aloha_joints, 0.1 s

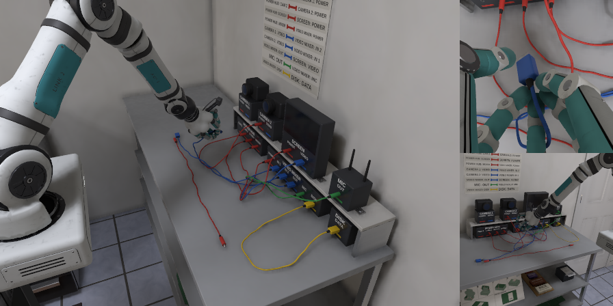R joints -40 39 106 50 -10 132, 607 416 160, 59 32 -74, -59 -45 -67, 28, tips 0 -44 147, 12 -3 148, 6 9 148, -7 9 148, -12 -3 148. Torso joints 790. Base. Camera 240 -607 755, 33 78 -53, 92 -39 0
[-0.699, 0.686, 1.842, 0.874, -0.180, 2.312, 0.18, 0.000, -0.044, 0.147, 0.012, -0.003, 0.148, 0.006, 0.009, 0.148, -0.007, 0.009, 0.148, -0.012, -0.003, 0.148, 0.790, 0.000, 0.000, 0.000]

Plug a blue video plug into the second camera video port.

[-0.695, 0.678, 1.882, 0.901, -0.322, 2.378, 0.09, 0.000, -0.044, 0.147, -0.001, -0.001, 0.142, 0.005, 0.007, 0.146, -0.005, 0.007, 0.146, 0.001, -0.001, 0.141, 0.790, 0.000, 0.000, 0.000]
